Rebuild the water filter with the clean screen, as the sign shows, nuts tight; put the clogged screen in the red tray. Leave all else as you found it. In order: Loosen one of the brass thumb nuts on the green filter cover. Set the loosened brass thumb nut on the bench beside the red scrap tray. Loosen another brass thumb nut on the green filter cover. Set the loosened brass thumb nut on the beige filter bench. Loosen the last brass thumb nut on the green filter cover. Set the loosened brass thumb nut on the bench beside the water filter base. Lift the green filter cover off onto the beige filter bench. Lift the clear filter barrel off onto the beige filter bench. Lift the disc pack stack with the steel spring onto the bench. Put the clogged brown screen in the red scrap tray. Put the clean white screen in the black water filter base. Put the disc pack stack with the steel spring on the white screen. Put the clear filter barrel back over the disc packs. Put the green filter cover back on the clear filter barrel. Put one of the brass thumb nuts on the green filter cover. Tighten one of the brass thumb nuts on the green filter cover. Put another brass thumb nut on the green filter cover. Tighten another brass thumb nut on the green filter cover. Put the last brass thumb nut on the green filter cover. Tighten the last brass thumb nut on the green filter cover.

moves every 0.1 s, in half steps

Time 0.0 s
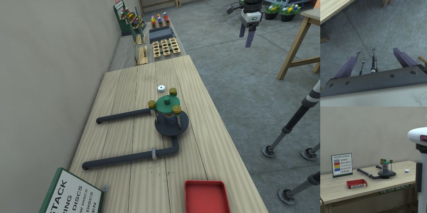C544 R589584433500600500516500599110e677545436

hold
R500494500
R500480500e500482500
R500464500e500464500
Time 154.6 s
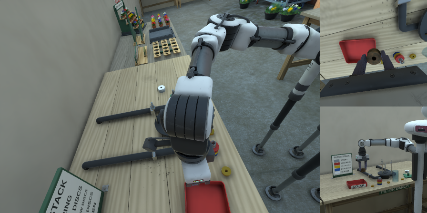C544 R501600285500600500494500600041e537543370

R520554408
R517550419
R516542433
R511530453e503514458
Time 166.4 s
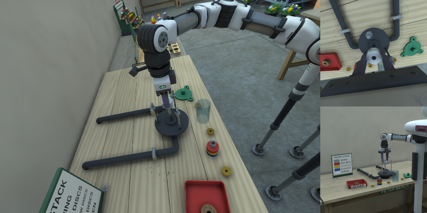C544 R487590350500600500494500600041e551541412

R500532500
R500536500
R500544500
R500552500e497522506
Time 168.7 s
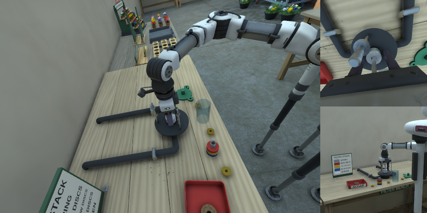C544 R487612350500600500494500600057e549553415

R500454500e502476496
R500440500e505466494
R500438500e505464492
R500436500
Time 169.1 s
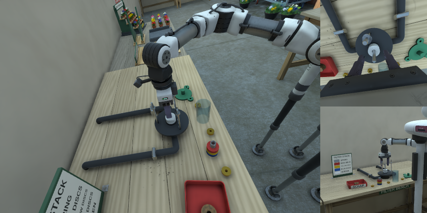C544 R486599350500600500494500600057e550546414

R500434500
R500434500
R502436498
R509444491e505470491
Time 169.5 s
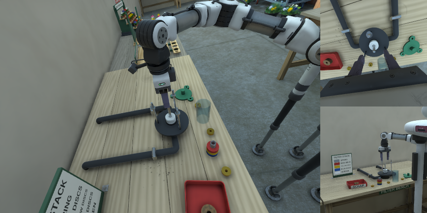C544 R487585349500600500494500600057e551541412

R522456480500500500503e505470491
R545476459e505478492
R563496441500500500505e501488494
R572516432e497494492
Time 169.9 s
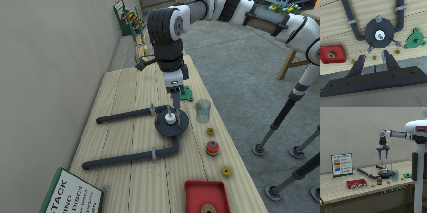C544 R497581339499600500494500600061e552536410

R574530430500500498508e493500489
R572542434e489506487
R569548437e488510485
R565558441e486514484
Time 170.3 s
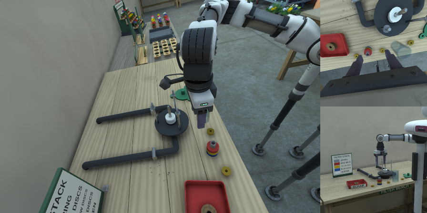C544 R513590325500600501494499600065e550536407

R556564446e482518480
R543564461e483522486
R529560473e485524488
R516546486e491520495
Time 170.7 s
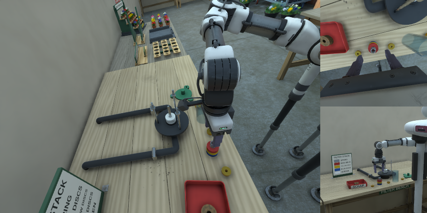C544 R521604317500600501494499600065e546541404

R505530494e494516499
R502516498e498506502
hold
hold
hold
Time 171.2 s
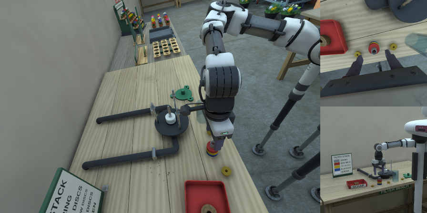C544 R521607317500600500494500600065e545542403

R500522502500500500491
R500546502
R500564500
R500572500e492530499
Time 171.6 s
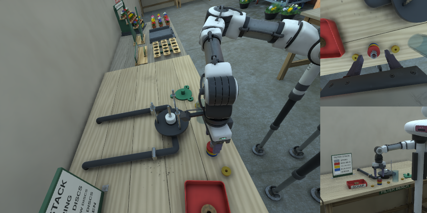C544 R521615317500600501494499600056e544547403

R500568500
R500554500
R500538500498500500500
R500526500
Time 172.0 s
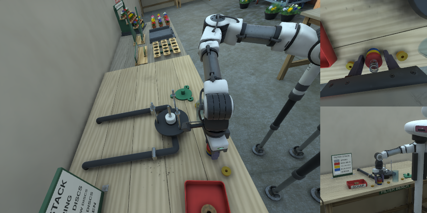C544 R521627317500600500494500600056e543553403

R500512500
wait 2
R500500500500500500460
R500500500500500500460
R500500500500500500460
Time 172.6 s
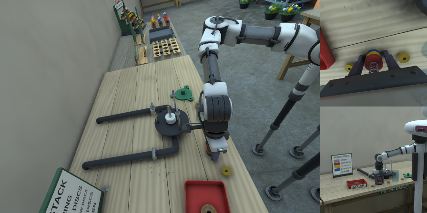C544 R521629317500600500494500600056e543554403

hold
R500500500500500500460
R500500500500500500460
R500500500500500500490
R500500500500500500490
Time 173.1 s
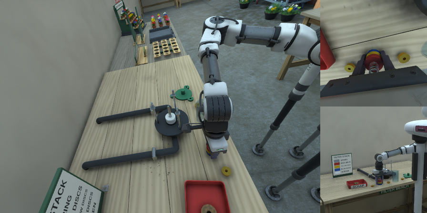C544 R521629317500600500494500600041e543554403

R500500500500500500490
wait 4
R500480500
R500454500e506472501
R500426500e510456501
